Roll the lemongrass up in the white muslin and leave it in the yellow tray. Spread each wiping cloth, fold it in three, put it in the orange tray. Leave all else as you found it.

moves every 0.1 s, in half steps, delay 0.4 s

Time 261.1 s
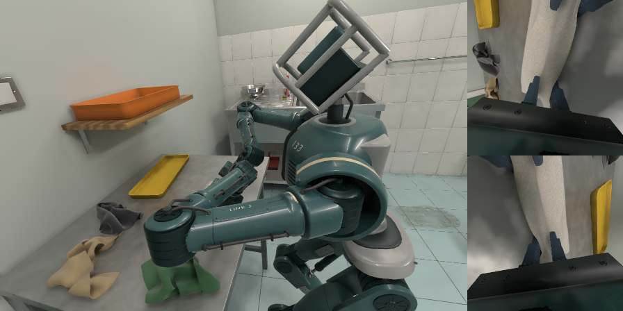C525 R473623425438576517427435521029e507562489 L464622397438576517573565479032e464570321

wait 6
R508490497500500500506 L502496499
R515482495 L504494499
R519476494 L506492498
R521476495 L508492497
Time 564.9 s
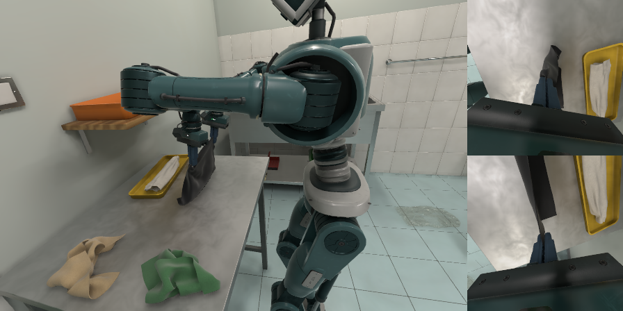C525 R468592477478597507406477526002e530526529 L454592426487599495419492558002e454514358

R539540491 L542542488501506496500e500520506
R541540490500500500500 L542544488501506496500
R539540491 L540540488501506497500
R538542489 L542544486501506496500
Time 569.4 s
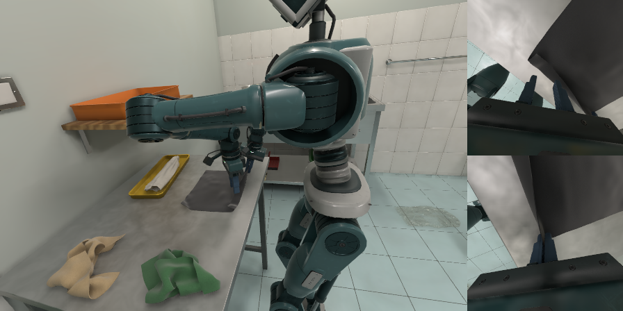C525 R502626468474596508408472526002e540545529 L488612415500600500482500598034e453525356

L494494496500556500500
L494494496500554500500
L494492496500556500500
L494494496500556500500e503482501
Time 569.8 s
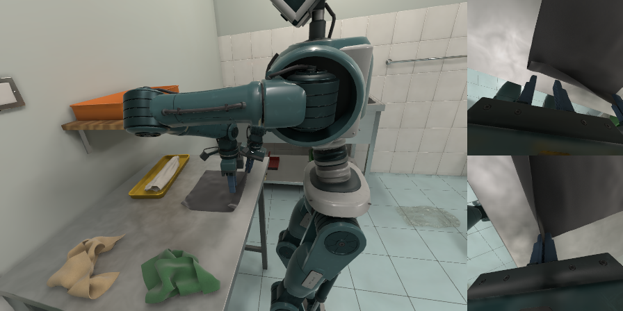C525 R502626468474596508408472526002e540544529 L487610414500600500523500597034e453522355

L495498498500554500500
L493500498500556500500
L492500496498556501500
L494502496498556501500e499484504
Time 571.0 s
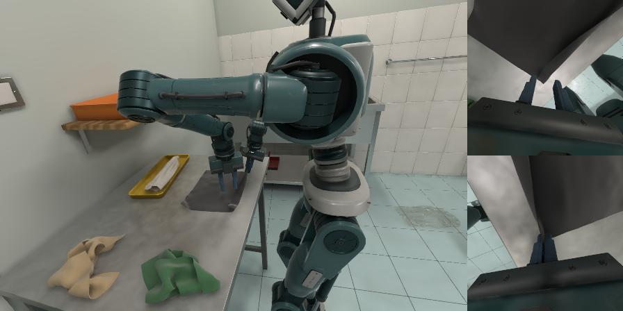C525 R502626468473596508408472526002e539544529 L483610411500600500599500511034e453515355

L497500499500526500500
L497502499500520500500
L498500501500512500500
L500500500
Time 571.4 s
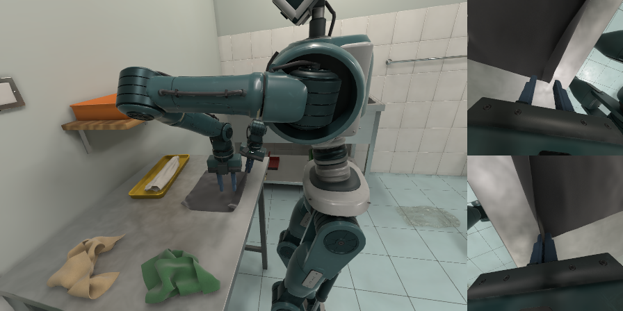C525 R502626468473596508408472526002e539544529 L483610411500600500599500483034e453513355

hold
hold
L499504498500500500506
L501508496
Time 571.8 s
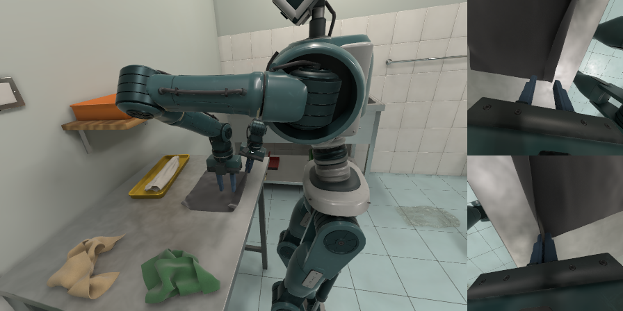C525 R502626468473596508408472526002e539544529 L482610411500600500596500473034e453513355

L500510494
L502512493
L501514491
L501514491
L501514489
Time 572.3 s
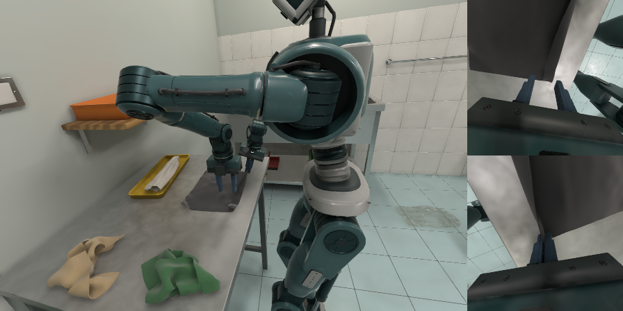C525 R502626468473596508408472526002e539544529 L482611410500600500596500473040e453514355

L501516489
L501520489
L501520489
L500522494
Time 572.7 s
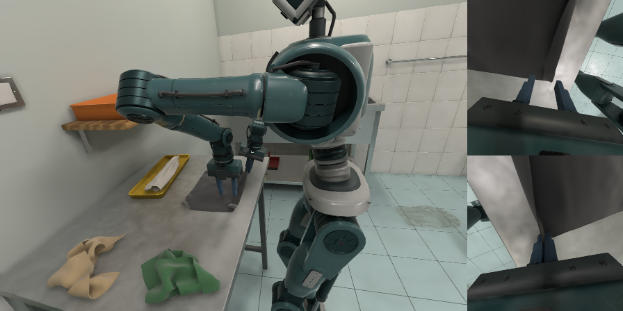C525 R502626468473596508408472526002e539544529 L483614408500600500596500473040e453516354

L501522497e499524498
L502524499e496530495
Re503502501 L499524498e499532492
L500522500e501528496
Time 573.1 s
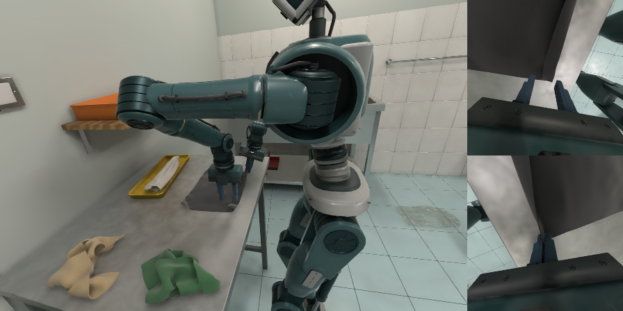C525 R502626468473596508408472526002e539544529 L483618406500600500596500473040e453519353

L502520499e501518504
L508514497e503514508
L512506498
L518498496
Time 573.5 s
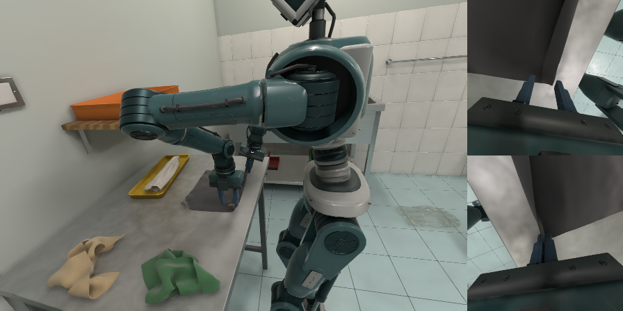C525 R502626468474596508408472526002e540544529 L483623406500600500596500473040e453525352

L521496493
L521494493
L521492493
L521492495
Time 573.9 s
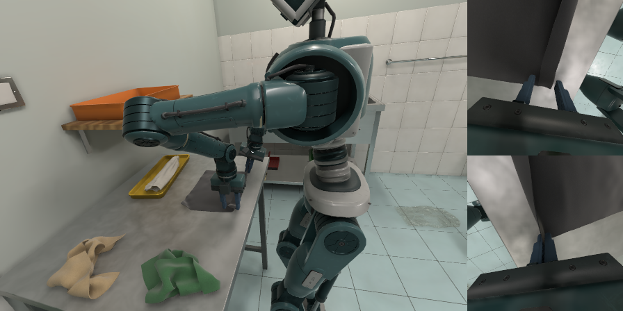C525 R502626468474596508408472526002e540545529 L485626406500600500596500473040e453527353

L521494495
L521496495
L521500495
L521504493
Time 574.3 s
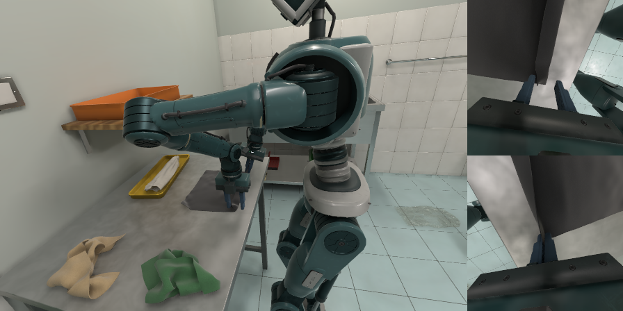C525 R502626468474596508408472526002e540545529 L489624404500600500596500473040e453527353

L519506494
L515508495
L511510496
L509510497
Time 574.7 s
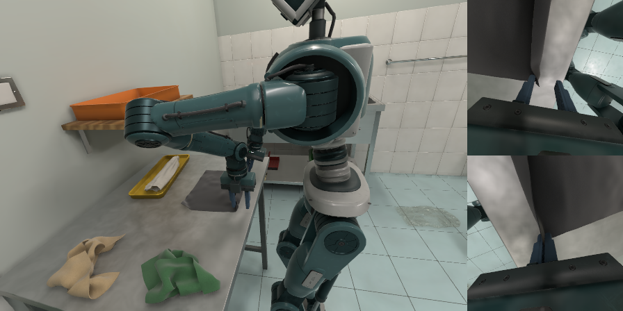C525 R502626468474596508408472526002e540545529 L494624403500600500596500473040e453529354

L508510497
L506510498
L504508499
hold
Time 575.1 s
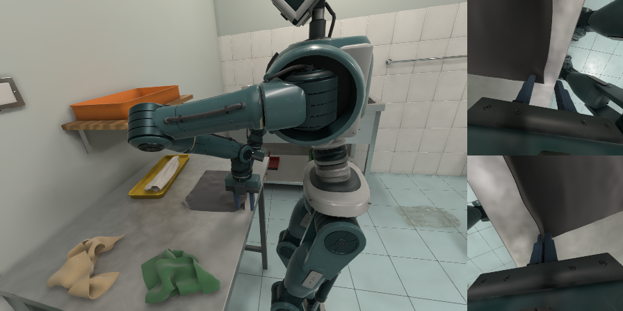C525 R502626468474596508408472526002e540545529 L497625402500600500596500473040e453531355

hold
hold
R502500499499500498538
R504498499499500496500
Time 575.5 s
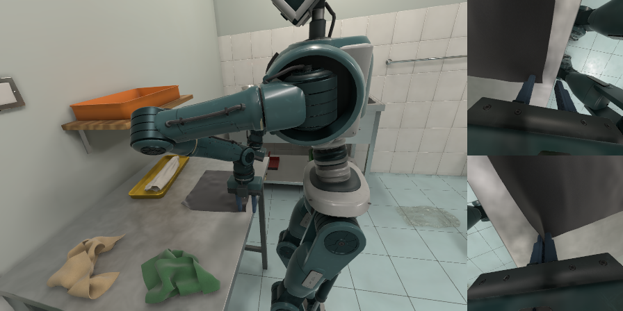C525 R502626468474596508408472526002e540545529 L498627402500600500596500473040e454533355

R506496498497500497500
R508496497496500495500
R509494497498500494500
R509494497497500492500
R511494496497500492500
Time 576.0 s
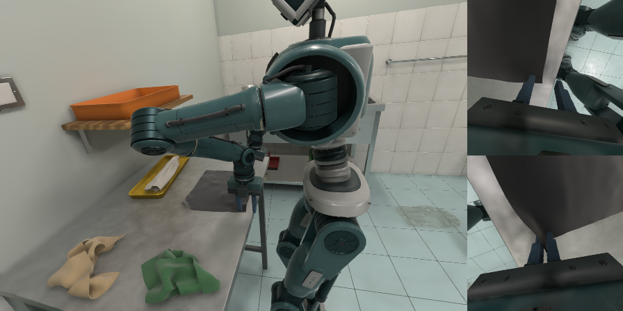C525 R503626468475597508407474526017e540544530 L498627402500600500596500473040e454533355

R511494496497500492500
R511494496497500492500
R509496497497500491500
R507498496497500491500
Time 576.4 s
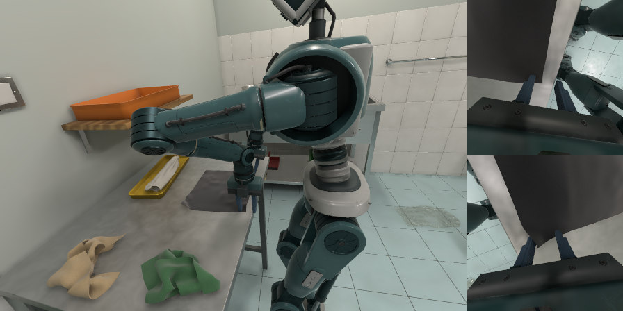C525 R505625467480598506406479527040e540543530 L498627402500600500596500473040e454533355

R505500496497500492500
R506500498497500492500
R506500498497500492500
R508502497497500492500
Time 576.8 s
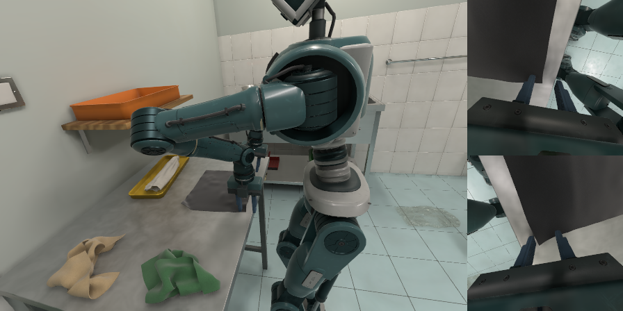C525 R507624466486599504405486527040e540542530 L498627402500600500596500473040e454533355

R509504497497500491500
R510506499497500491500
R509506497497500492500
R511508496497500492500
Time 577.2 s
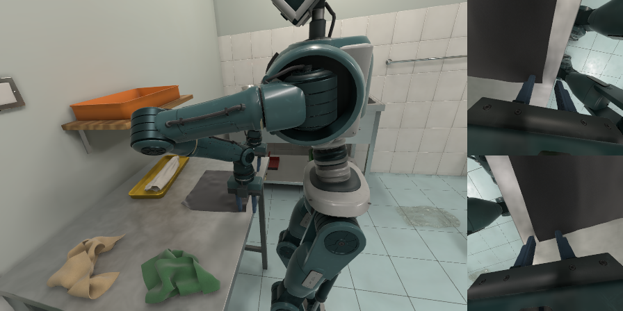C525 R509624466492600502404491527040e539542530 L498627402500600500596500473040e454533355

R511510496
R510512499499500496500
R508512499e495500498
R504510499
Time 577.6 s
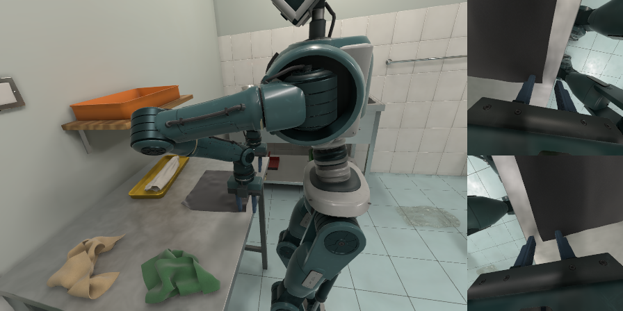C525 R511625465498600500404498527040e539542530 L498627402500600500596500473040e454533355

R501508497
hold
hold
hold
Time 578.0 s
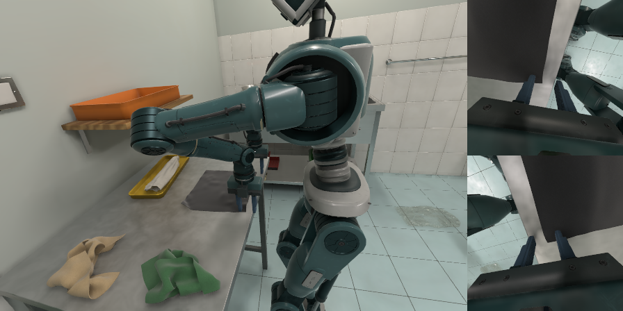C525 R513627465500600499404500527040e538542529 L498627402500600500596500473040e454533355

R503484501500500500492 L500482500500500500492
R503466501 L500464500
R498450501502498499492 L498450501500500500494e497458499
R492446501 L492446503
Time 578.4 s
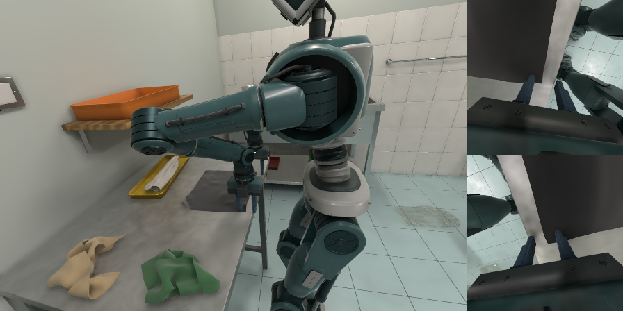C525 R513628465500600499404500527040e538543529 L498627402500600500596500473040e454533355

R471456508 L470456510
R448470514500500500500 L444474515
R428482518 L425486521
R420488521 L419490523
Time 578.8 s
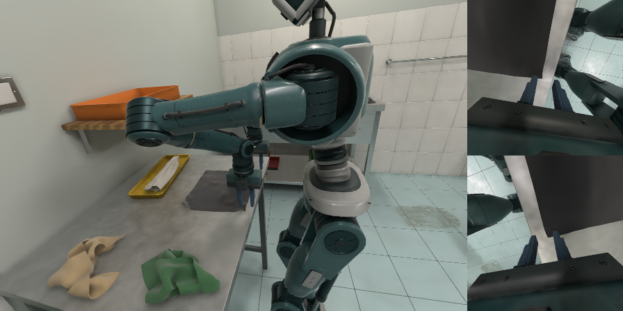C525 R512618465500600500404500527031e539538531 L497618402500600500596500473030e453525354

R421490523 L419492523
R421490523 L417492524
R420490521e464486489 L417494522
R419492521 L417494522e501494504
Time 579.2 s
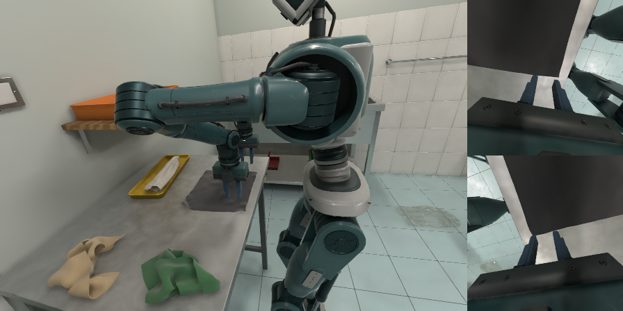C525 R499614468501600500404500527031e535535530 L483613406500600500596500473030e453519349

R419498523 L417498524
R424504524 L421502523
R429506522 L429508520
R436508518 L436510518
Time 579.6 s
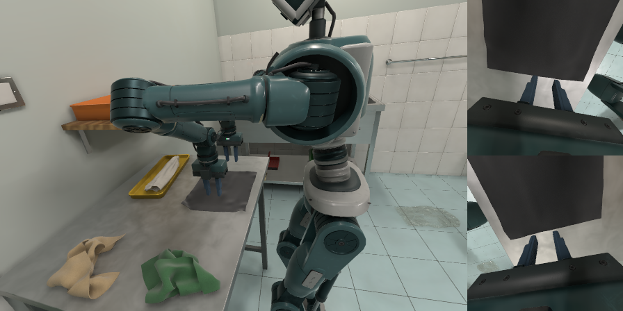C525 R481612473501600500404500527031e527533527 L465612410500600500596500473030e453517348

R452508514499500503500 L450508515
R464506512 L463506510
R481502506 L481502506
hold
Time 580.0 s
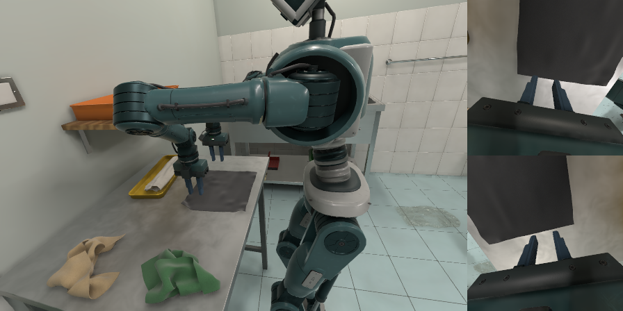C525 R466613477501600501404501527031e520534523 L450613415501600500596499473030e453520349

hold
L500500500
hold
hold
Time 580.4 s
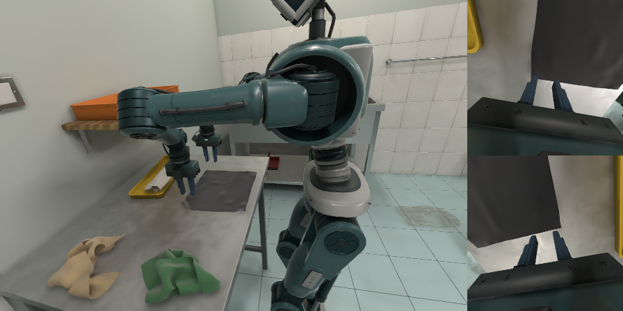C525 R461614478500600500404500527031e518535522 L445614416500600500596500473030e453522351

R497502499500508500500 L498504501498492501500
R496506499500516500500 L497506503498484501500e501494510
R494510500500522500500 L497508503500478500500
R494510500500528500500 L495508504500474500500
R493510498500532500500 L495512504500468500500
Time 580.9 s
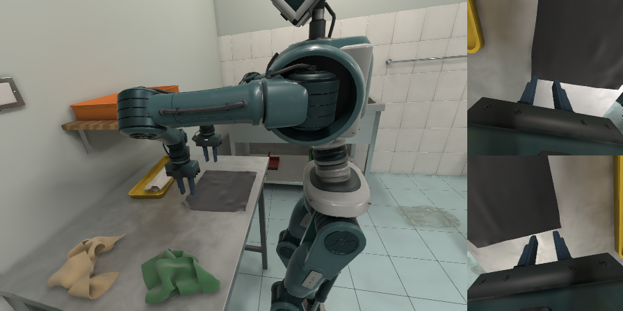C525 R461614478500600500404500529031e518535522 L445614416500600500597500475030e453522351

R491512499499534498500e489504491 L495512504500466500500
R491514499499536498500e489504491 L496512506501466502500
R490512501500536500500 L494510506501464502500
R492512501500534500500 L493510504500464500500
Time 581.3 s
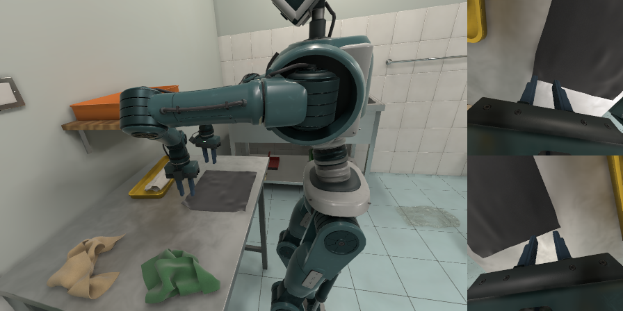C525 R460616478500600500412500547031e517536521 L444616417500600499600500494030e453523353

R491512499500534500500 L493512504500466500500
R491512499500534500500 L495512504500466500500
R491512499500534500500 L495512504500466500500
R493516498500530500500 L495514504500470500500e501506510
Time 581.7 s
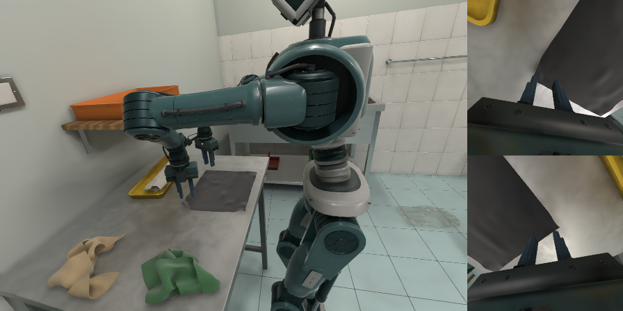C525 R458619478500600500427500568031e516538519 L442619418500600499598501520030e453525355

R494520500500524500500 L495520504500476500500
R496528501500514500500 L497526503500486500500
R498530501 L500532500
R500522500 L500522500
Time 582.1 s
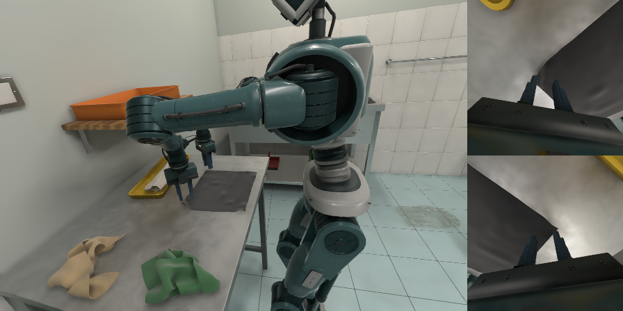C525 R456622478501600500446500584031e514540517 L441621419500600499590501544030e453527356

L500508500
hold
hold
hold
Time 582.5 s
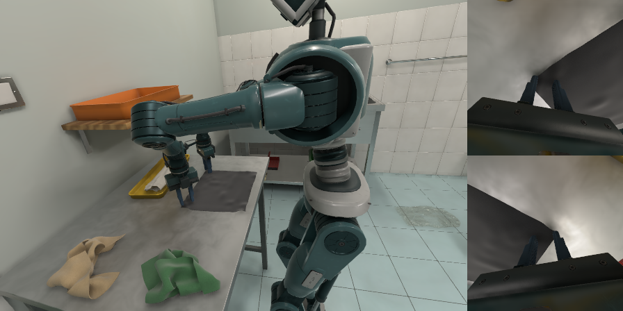C525 R455627478501600500451500587031e514543516 L441627419500600499587500549030e454531358

R500502500
R500504500 L500502500
R500506500 L500504500
R500506500 L500506500
R500506500 L500506500
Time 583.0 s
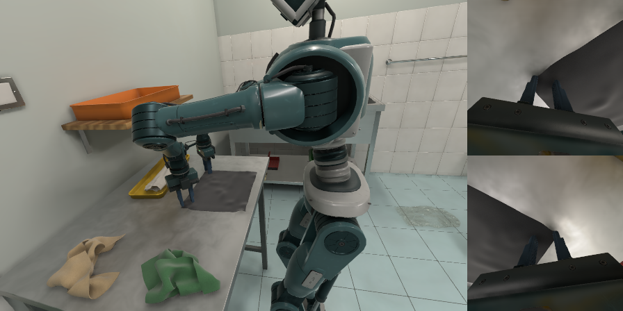C525 R455628478501600500451500587031e514543516 L441627419500600499587501549030e454531358

R500508500500502500497
hold
hold
R503506501
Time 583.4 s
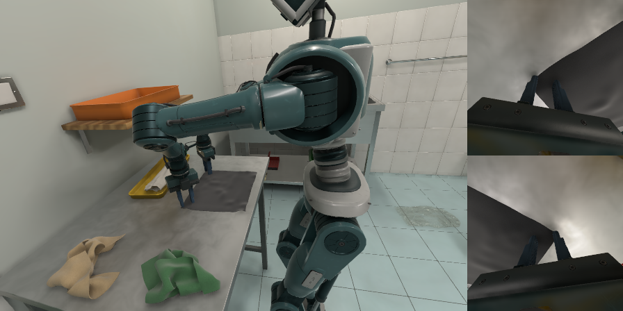C525 R455629478500600500451500587031e513544516 L441628419500600499587501549030e454531358

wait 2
R502506499500500500492 L502504499500500500492
R503508497 L503506501
R505508496500500500492 L505506502500500500492
R506506494499500498492 L507506502500500500492
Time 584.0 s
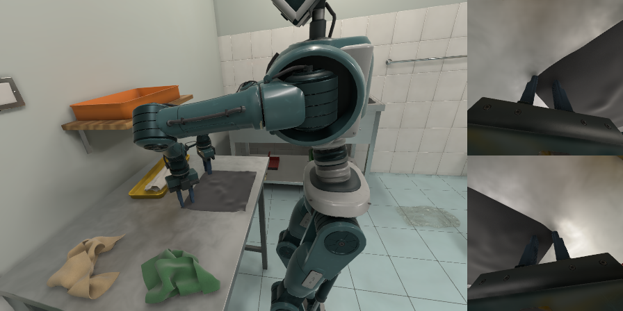C525 R455629478500600500452500587029e513544516 L441628419500600499587501549030e454531358

R506508494499500498493 L507506502
R506508494499500498495 L507506502499500498494
R507508496500500500496 L507506502
R507508496 L507506502498500501497
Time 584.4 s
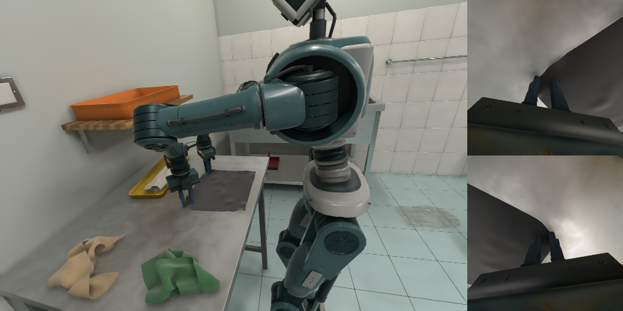C525 R456629477500600500451500587013e514544516 L442628420499600500587501549015e454531358

R505508496499500498497 L507506502
L504504501499500498497
hold
R504506499 L500506500
